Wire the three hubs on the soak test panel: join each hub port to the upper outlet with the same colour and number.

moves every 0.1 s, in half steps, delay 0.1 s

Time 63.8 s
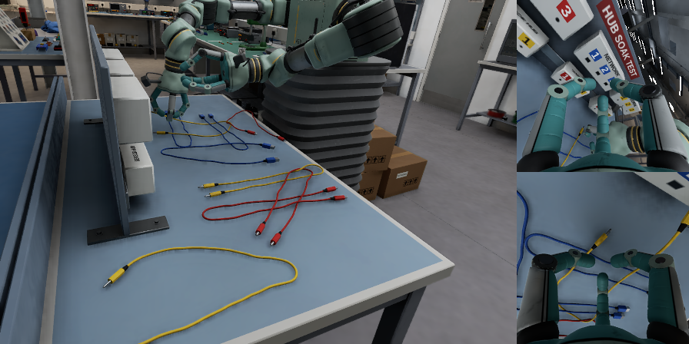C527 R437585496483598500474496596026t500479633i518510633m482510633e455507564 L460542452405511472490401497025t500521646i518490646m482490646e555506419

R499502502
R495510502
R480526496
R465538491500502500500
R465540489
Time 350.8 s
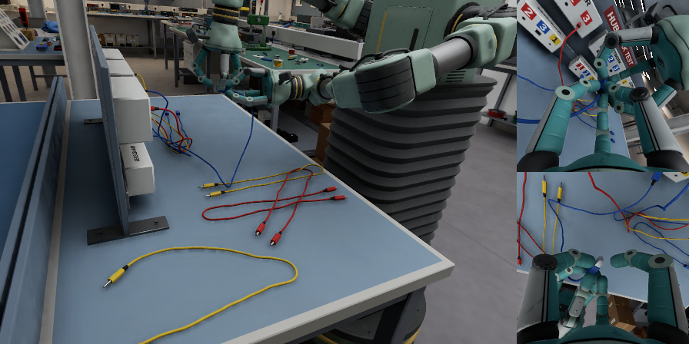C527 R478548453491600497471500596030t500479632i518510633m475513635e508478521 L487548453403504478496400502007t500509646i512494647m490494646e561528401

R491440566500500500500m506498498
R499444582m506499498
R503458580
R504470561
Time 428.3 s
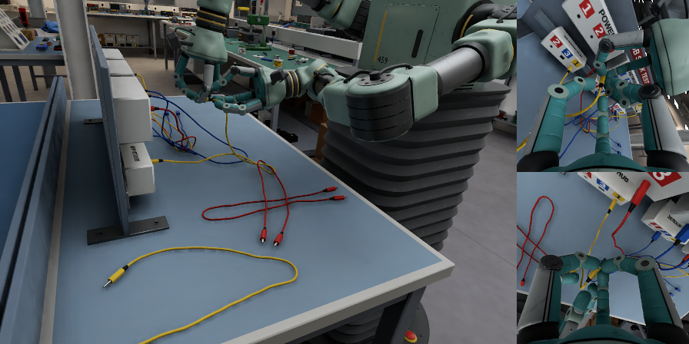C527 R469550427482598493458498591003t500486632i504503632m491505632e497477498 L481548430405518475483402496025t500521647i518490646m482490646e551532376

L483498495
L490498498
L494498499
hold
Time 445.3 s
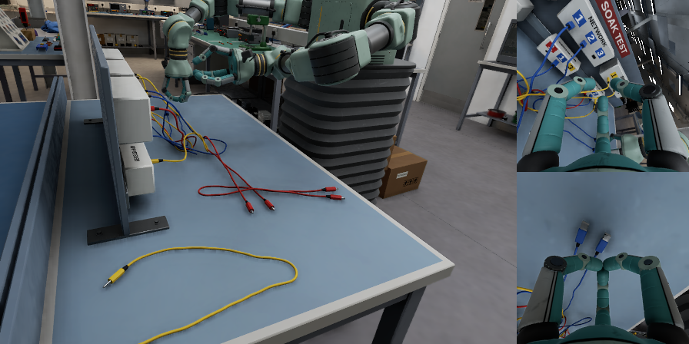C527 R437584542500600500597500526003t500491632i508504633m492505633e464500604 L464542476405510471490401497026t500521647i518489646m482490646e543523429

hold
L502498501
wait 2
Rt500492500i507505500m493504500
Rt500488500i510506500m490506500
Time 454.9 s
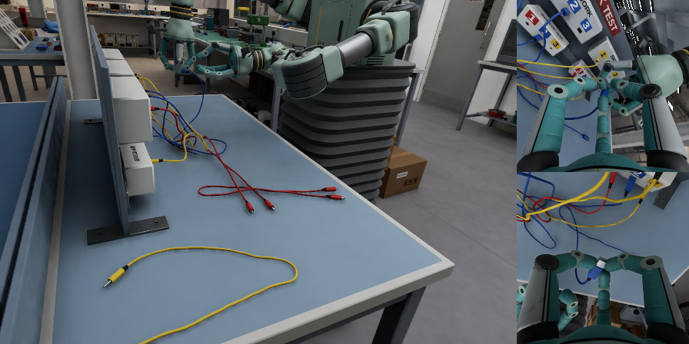C527 R443550503491600497471500596011t500482632i509506631m491507631e470479572 L463543498405510471491400497026t500521647i518489646m482490646e530536447

hold
L504498502
Rt500511493
hold
hold
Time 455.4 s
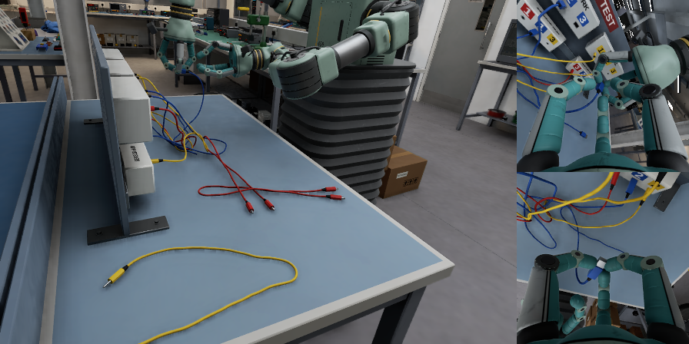C527 R443550503490599497471500596011t500482632i509506631m491507631e470479572 L463542501405509471491400497026t500521647i518489646m482490646e529536450

hold
hold
R503496503
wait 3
R502498501
hold
L501498503
L495500511
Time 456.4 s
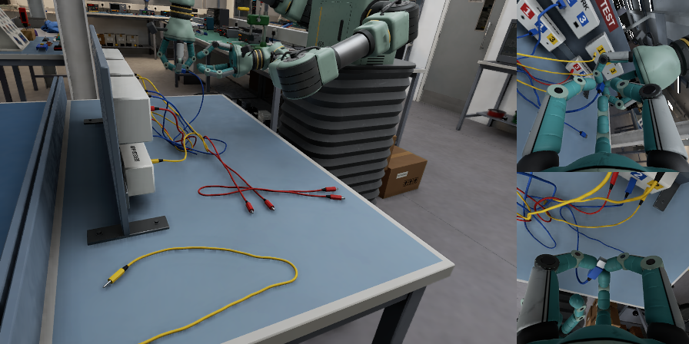C527 R443550503490599497471500596011t500482632i509506631m491507631e470479572 L463542501405509471491400497026t500521647i518489646m482490646e529536450

L487506520498502499500
L478518525496504498500
L469528521496504498500
L465530511496504498500
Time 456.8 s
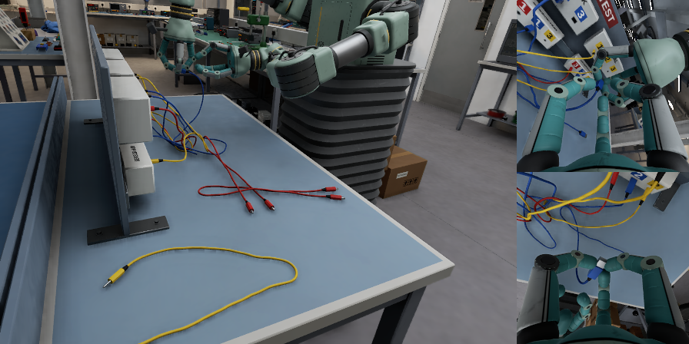C527 R443550503490599497471500596011t500482632i509506631m491507631e470479572 L460544504405510472490400498026t500521647i518489646m482490646e527536452

L462522501
L466510494
L471502492
L481498494
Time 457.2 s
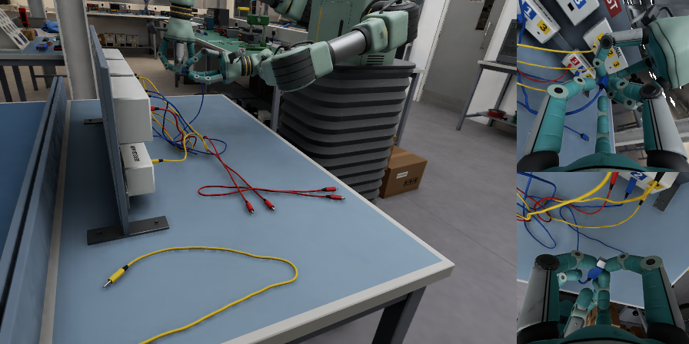C527 R443550503490599497471500596011t500482632i509506631m491507631e470479572 L454549505404510473490401500026t500521647i518489646m482490646e525533453

L488498497
hold
hold
hold
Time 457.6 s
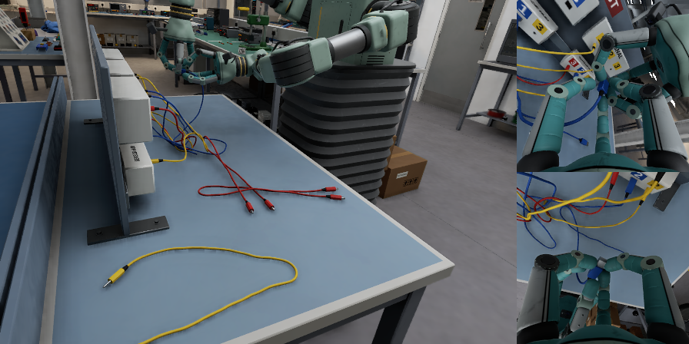C527 R443550503490599497471500596011t500482632i509506631m491507631e470479572 L450549504404510473490401500026t500521647i518489646m482490646e524530453

Lt500496500i497502500m503502500
Lt500495500i496502500m504502500
Lt500495500i496502500m504502500
Lt500495500i496502500m504502500
Lt500495500i496503500m504503500
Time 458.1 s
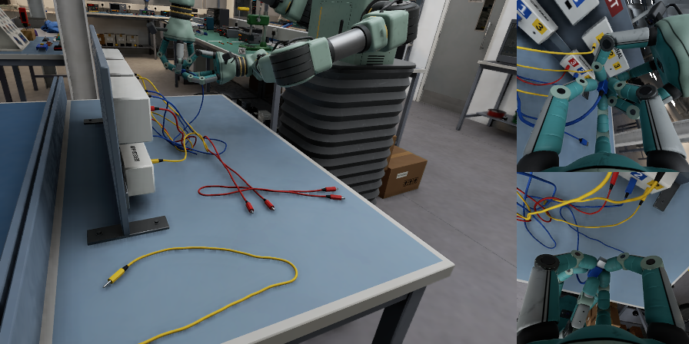C527 R443550503490599497471500596011t500482632i509506631m491507631e470479572 L450549504404510473490401500018t500517647i515491646m485491647e524530453

Lt500495500i496503500m505503500
Lt500495500i500500499m500500499
Lt500499500i498501499m503501499
Lt500495497i491505495m510506495
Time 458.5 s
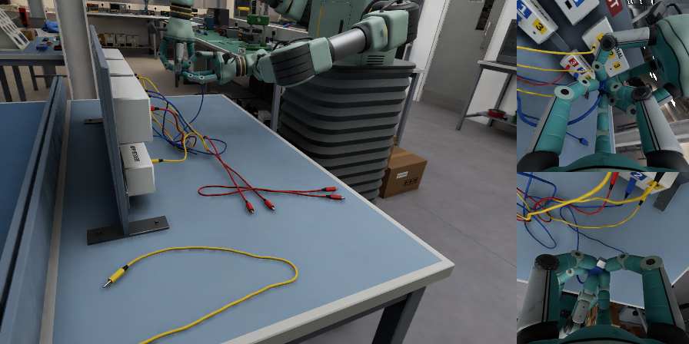C527 R443550503490599497471500596011t500482632i509506631m491507631e470479572 L450549504404510473490401500012t500512647i514493647m487492648e524530453

Lt500490494i484509491m516510491
Lt500487492i481511488m520512487
Li481509489m519511488
hold
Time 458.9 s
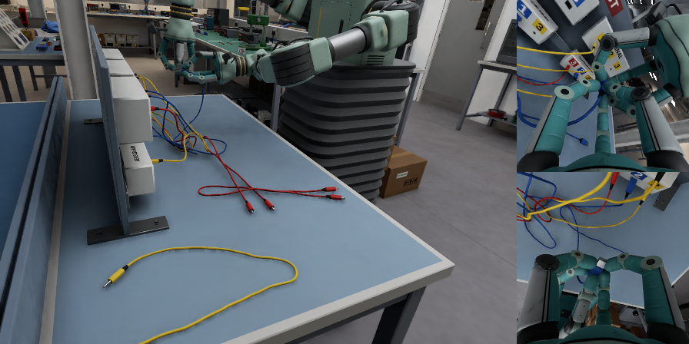C527 R443550503490599497471500596011t500482632i509506631m491507631e470479572 L450549504404510473490401500009t500510646i512494646m488493647e524530453

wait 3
Rt500506496i500497499m500497499
Rt500499500i499500500m501500500
Rt500498500i501501500m499501500
Rt500497500i503501500m497501500
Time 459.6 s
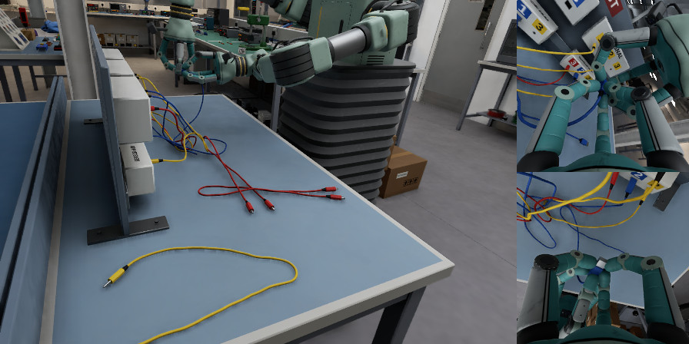C527 R443550503490599497471500596012t500481632i509507631m491508631e470479572 L450549504404510473490401500008t500510645i512494646m488493647e524530453

Rt500497500i504501500m495502500
Rt500497500i504501500
Rt500499500i503501500m495502501
Rt500501500m496502501
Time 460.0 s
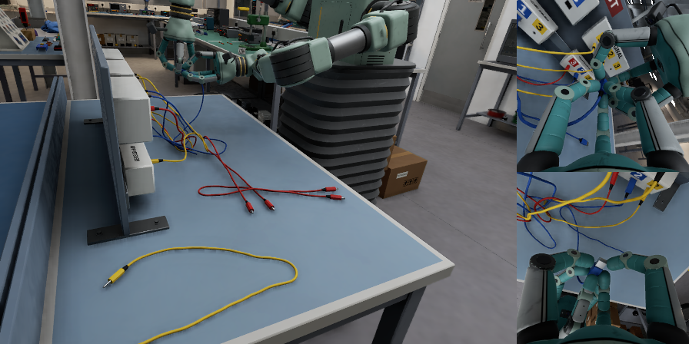C527 R443550503490599497471500596019t500477632i513508631m488509630e470479572 L450549504404510473490401500008t500510645i512494646m488493647e524530453

Lt500489494i481508489m520509488
Rm496502502
hold
hold
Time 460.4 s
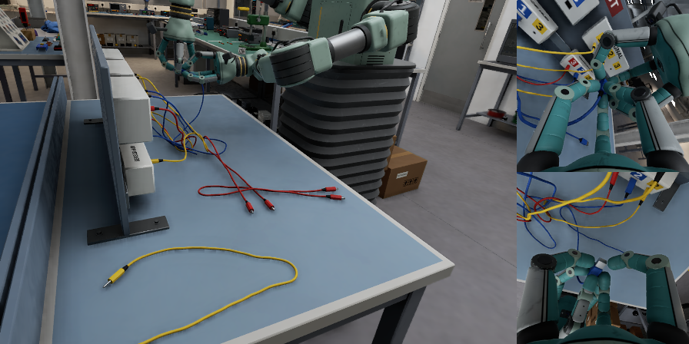C527 R443550503490599497471500596020t500479632i514508631m487511630e470479572 L450549504404510473490401500008t500510645i512494646m488493647e524530453

R502496501
R499492502m497500502
R492484503
R485476504
R483462519m500499501
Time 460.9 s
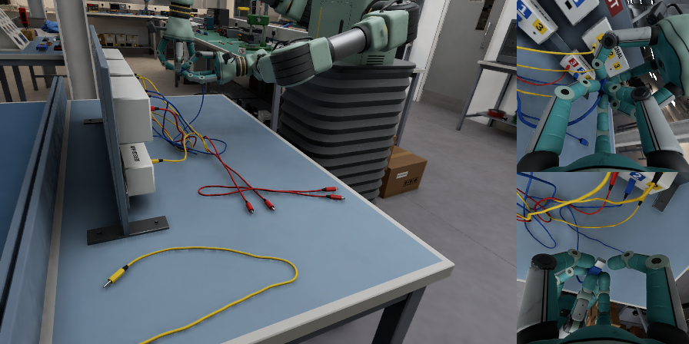C527 R443550504490599497471500596022t500479632i514508631m485511632e470479572 L450549504404510473490401500008t500510645i512494646m488493647e524530453

R484448541m502499500
R491440566i503502501m500500499
R497444584m499500500
R503456580i503502501m498500500 Li480507489
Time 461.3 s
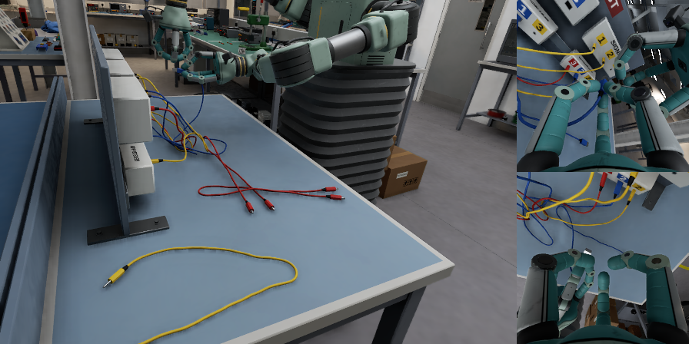C527 R439542509490599497471500596022t500479632i514509631m485510632e470474577 L450549504404510473490401500008t500510645i512494646m488493647e524530453

R504470561i502501501m498500501
R505482535
hold
R503496503m499500500
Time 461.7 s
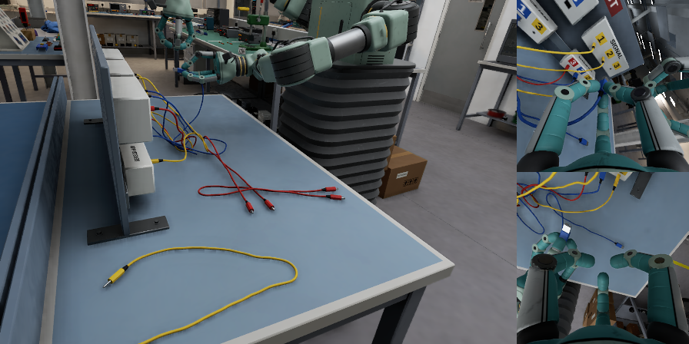C527 R440536521490599496471500596025t500479632i517510632m483510632e470470588 L450549504404510473490401500008t500510645i512493646m488493647e524530453

hold
hold
hold
R505498509501512498500
R507500520499530497500 L503496497
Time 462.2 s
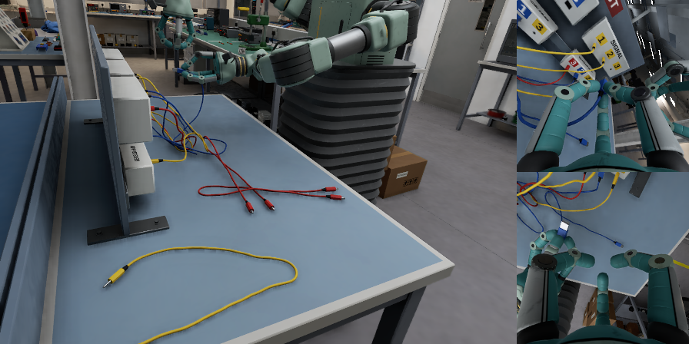C527 R440536521490599497471500596025t500479632i517510633m482510632e470470589 L450549504404510473490401500008t500510645i512493646m488493647e524530453

R509502539497556497500 L505494483501498498500
R514502554494578493500 L509492465502494496500e508482475
R517502566494594493500 L513488429504488491500
R518502569495600491500 L517484400506484487500
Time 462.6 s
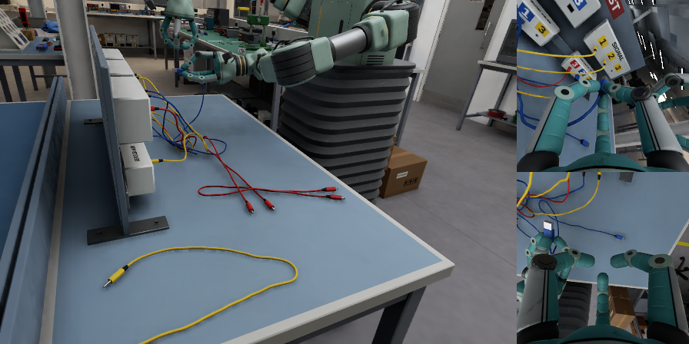C527 R440537527492600498498502600025t500479632i518510633m482510632e470470594 L451549501405511472489401499008t500510645i512493646m488493647e525530451

R517504571497602492500 L512484377507480483500
R518504569497602492500e502504555 L503488373507478483500i480507489m521509487
R516504568499600493500 L483498388506482487500
R515504565501596494500 L464506412
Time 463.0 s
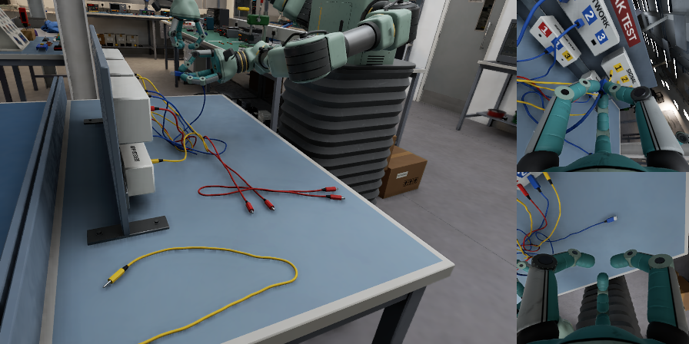C527 R443538539496600499556503582025t500479632i518510633m482510632e470471606 L452547482409520463480402494008t500509645i512493646m488493647e532524440

R514502558501584494500 L448514438502496496500
R512502549500570496500 L442516458
R510500533501548498500 L448516469e488478508
R508500521501532498500 L457514477e486486512
